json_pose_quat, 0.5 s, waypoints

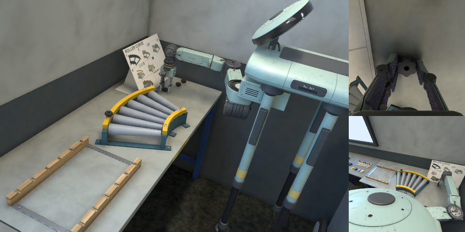R 714 -295 803, 0 0 -100, -100 -3 0, 33. Base. Camera 73 1287 1668, 28 -80 -53, -90 -41 14
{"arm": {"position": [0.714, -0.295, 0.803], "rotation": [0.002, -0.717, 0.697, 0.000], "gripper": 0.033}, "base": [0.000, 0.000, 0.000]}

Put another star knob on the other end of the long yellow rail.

{"arm": {"position": [0.718, -0.272, 0.900], "rotation": [0.000, -0.787, 0.617, -0.001], "gripper": 0.024}}
